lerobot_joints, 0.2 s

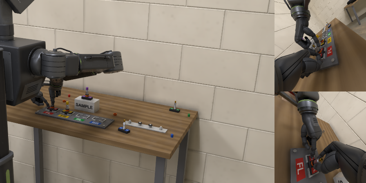R joints 85 26 -111 122 36 -57 74, 401 32 916, 0 0 -100, 74 67 0, 8, tips 13 25 105, 13 53 106, 5 38 58, -8 35 52, -18 34 47. L joints 73 62 -111 124 46 -16 18, 389 106 877, 9 -21 -97, -42 88 -23, 0, tips 28 -66 79, 24 -93 102, 4 -34 54, -8 -32 50, -18 -32 46. Torso joints 761. Base. Camera -1048 -973 1567, 89 33 -31, 37 -93 5
{"right_j1.pos": 85.1, "right_j2.pos": 26.0, "right_j3.pos": -111.1, "right_j4.pos": 122.4, "right_j5.pos": 36.3, "right_j6.pos": -57.1, "right_j7.pos": 73.7, "right_grip.pos": 10, "right_thumb_x.pos": 13.2, "right_thumb_y.pos": 24.5, "right_thumb_z.pos": 104.8, "right_index_x.pos": 13.0, "right_index_y.pos": 53.1, "right_index_z.pos": 105.9, "right_middle_x.pos": 5.4, "right_middle_y.pos": 38.0, "right_middle_z.pos": 58.0, "right_ring_x.pos": -7.9, "right_ring_y.pos": 34.9, "right_ring_z.pos": 52.1, "right_little_x.pos": -18.0, "right_little_y.pos": 33.7, "right_little_z.pos": 46.8, "left_j1.pos": 72.8, "left_j2.pos": 61.7, "left_j3.pos": -111.3, "left_j4.pos": 123.6, "left_j5.pos": 46.1, "left_j6.pos": -16.1, "left_j7.pos": 17.6, "left_grip.pos": 0, "left_thumb_x.pos": 27.8, "left_thumb_y.pos": -65.7, "left_thumb_z.pos": 79.4, "left_index_x.pos": 24.3, "left_index_y.pos": -92.5, "left_index_z.pos": 102.3, "left_middle_x.pos": 4.4, "left_middle_y.pos": -33.8, "left_middle_z.pos": 53.8, "left_ring_x.pos": -8.1, "left_ring_y.pos": -31.5, "left_ring_z.pos": 49.7, "left_little_x.pos": -18.5, "left_little_y.pos": -31.7, "left_little_z.pos": 45.9, "t1.pos": 761.3, "forward.pos": 0.0, "left.pos": 0.0, "turn_left.pos": 0.0}

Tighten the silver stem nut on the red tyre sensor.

{"right_j1.pos": 85.2, "right_j2.pos": 26.0, "right_j3.pos": -111.0, "right_j4.pos": 122.3, "right_j5.pos": 36.4, "right_j6.pos": -57.1, "right_j7.pos": 73.7, "right_grip.pos": 7, "right_thumb_x.pos": 2.2, "right_thumb_y.pos": 27.6, "right_thumb_z.pos": 104.8, "right_index_x.pos": 23.0, "right_index_y.pos": 51.1, "right_index_z.pos": 105.9, "right_middle_x.pos": 5.4, "right_middle_y.pos": 37.9, "right_middle_z.pos": 57.3, "right_ring_x.pos": -8.0, "right_ring_y.pos": 34.9, "right_ring_z.pos": 52.3, "right_little_x.pos": -17.5, "right_little_y.pos": 33.7, "right_little_z.pos": 45.9, "left_j1.pos": 72.8, "left_j2.pos": 61.3, "left_j3.pos": -111.5, "left_j4.pos": 123.5, "left_j5.pos": 46.2, "left_j6.pos": -16.9, "left_j7.pos": 17.6, "left_grip.pos": 0, "left_thumb_x.pos": 27.9, "left_thumb_y.pos": -66.4, "left_thumb_z.pos": 79.5, "left_index_x.pos": 24.0, "left_index_y.pos": -84.9, "left_index_z.pos": 104.3, "left_middle_x.pos": 4.4, "left_middle_y.pos": -33.8, "left_middle_z.pos": 53.7, "left_ring_x.pos": -8.4, "left_ring_y.pos": -31.3, "left_ring_z.pos": 50.1, "left_little_x.pos": -18.4, "left_little_y.pos": -31.8, "left_little_z.pos": 45.8, "t1.pos": 761.1, "forward.pos": 0.1, "left.pos": -0.1, "turn_left.pos": 0.0}
